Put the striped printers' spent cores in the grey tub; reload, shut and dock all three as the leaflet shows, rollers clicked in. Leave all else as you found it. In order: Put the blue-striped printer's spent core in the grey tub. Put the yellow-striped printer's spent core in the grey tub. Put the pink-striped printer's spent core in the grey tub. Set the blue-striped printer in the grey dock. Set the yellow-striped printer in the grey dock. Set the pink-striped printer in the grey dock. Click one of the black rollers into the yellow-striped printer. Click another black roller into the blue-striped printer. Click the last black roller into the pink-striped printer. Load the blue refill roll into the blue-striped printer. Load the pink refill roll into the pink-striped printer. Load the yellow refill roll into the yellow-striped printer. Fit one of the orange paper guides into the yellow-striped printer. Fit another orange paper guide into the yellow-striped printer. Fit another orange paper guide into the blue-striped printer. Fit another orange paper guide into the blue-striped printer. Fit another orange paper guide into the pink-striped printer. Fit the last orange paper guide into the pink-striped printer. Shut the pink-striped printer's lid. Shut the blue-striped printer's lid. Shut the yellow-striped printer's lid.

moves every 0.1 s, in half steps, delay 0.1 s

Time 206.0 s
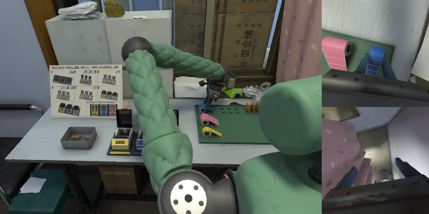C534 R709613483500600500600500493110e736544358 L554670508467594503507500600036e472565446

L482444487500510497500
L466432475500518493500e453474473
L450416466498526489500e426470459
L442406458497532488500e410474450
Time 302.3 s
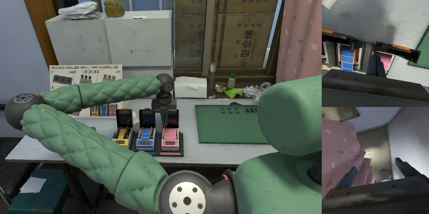C534 R709613483500600500600500493110e736544359 L496659457499600501600501492002e391590389

L500520497e506498509
L498512499e504500508
hold
hold
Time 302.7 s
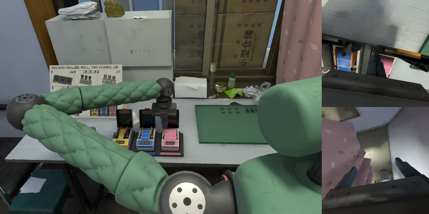C534 R709613483500600500600500493110e736544359 L496664457500600501600500492002e391590390

hold
L500498497500500500510
hold
hold
hold
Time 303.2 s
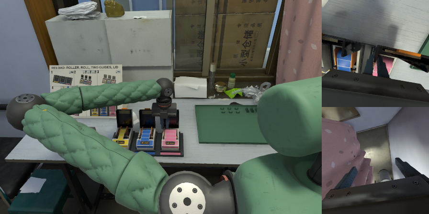C534 R709613483500600500600500493110e736544359 L496664457500600500600500492012e391590390

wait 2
L498482499
L498464499
L500440497501498498500
L502420497
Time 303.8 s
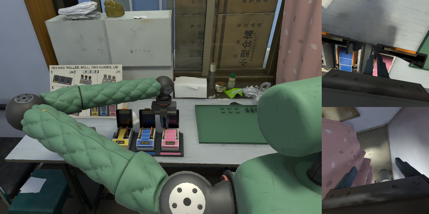C534 R709613483500600500600500493110e735544359 L496661457500600501600500492012e391589389

L515406503e517464515
L535410510e533448533
L572438523e557442568
L604474533e582448599
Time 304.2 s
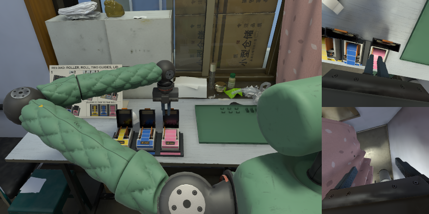C534 R709612483500600500600500493110e736544359 L500642458500600501600500493012e393582390

L622490539e598450610
L621498538e601460603
L622496539e608466600
L618496538e606474592
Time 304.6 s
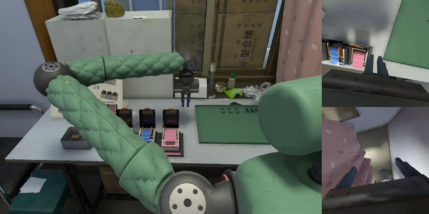C534 R709613483500600500600500493110e736544359 L525639467500600500600500493012e412571411

L619498537e612480588
L616498537e615486580
L618498538e614494575
L618498538e617498570
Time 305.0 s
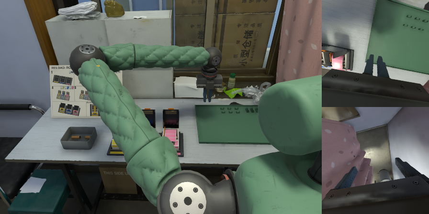C534 R709613483500600500600500493110e736544359 L552639475500600500600500493012e435564428

L618496538e622498563
L618496538e621504558
L615498539e623508552
L617498540e626512547
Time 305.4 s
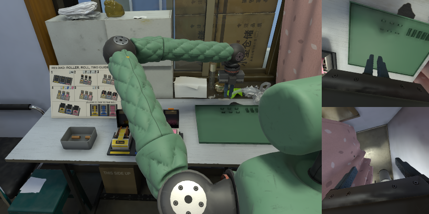C534 R709613483500600500600500493110e736544359 L582639485500600500600500493012e467562444

L617496540e627518543
L615498539e629522536
L613504538e628526531
L607514536e624532526
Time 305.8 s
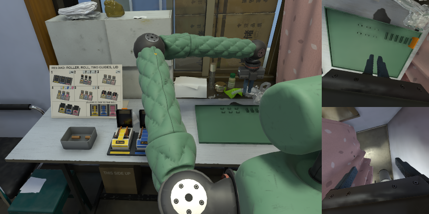C534 R709613483500600500600500493110e735544359 L605639492500600500600500493012e487564449

L594522534e612540522
L584530531501500498503e605546519
L573540525e595548515
L568546525
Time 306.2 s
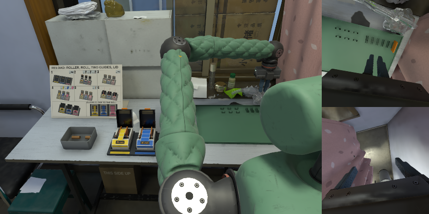C534 R709613483500600500600500493110e735543359 L630645500500600499600500493012e514571453

L564548524503500500500
L559546521
L545536516
L532526513e557536499
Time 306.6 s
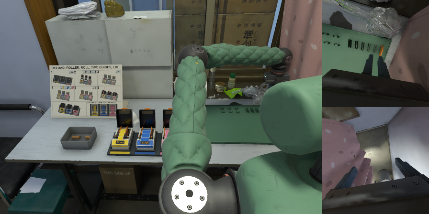C534 R709613483500600500600500493110e735543359 L643655504500600500600500493015e527579454

L519514508
L508504503
L500502500
L498502499
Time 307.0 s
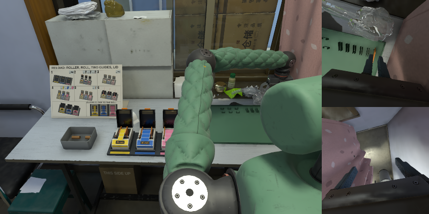C534 R709613483500600500600500493110e735543358 L648659506500600500600500493015e533582454

hold
L497500498
hold
hold
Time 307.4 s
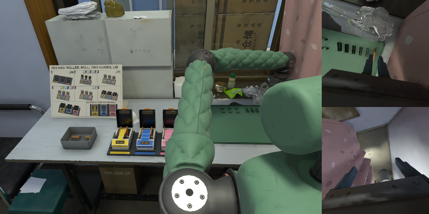C534 R709613483500600500600500493110e735543359 L648660506501600500600500493015e533582454

L498496499
hold
L498498499
L496512499
L494524501499498502500
L494528501
